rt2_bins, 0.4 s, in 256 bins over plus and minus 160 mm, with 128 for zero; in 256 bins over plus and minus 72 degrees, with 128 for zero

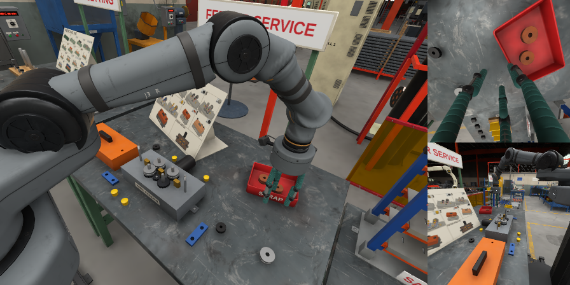R 628 -164 891, 2 0 -100, 80 60 1, 58. Base. Camera 178 -286 1385, 60 53 -60, 70 -71 7

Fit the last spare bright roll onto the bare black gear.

0 60 95 123 128 128 156 140 128 128 128
